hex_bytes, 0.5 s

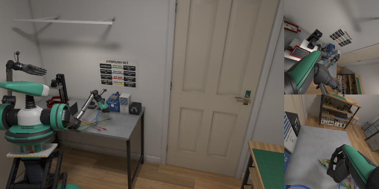R -335 1005 1762, 7 96 28, 71 15 -69, 2, tips 18 34 107, 19 56 108, 6 45 62, -10 43 56, -22 41 51. L -823 548 1649, 96 15 -24, -15 -43 -89, 96, tips 15 12 123, 21 -106 124, 4 -106 125, -13 -107 122, -28 -104 102. Base. Camera 1097, 0 42 91, 100 0 0

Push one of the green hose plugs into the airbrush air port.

64B2577CFACB74361DFFF8007CD8197F282780E80080080E800800800800800800800800800800800800000800800800800800800800800800800800800800800800800800800
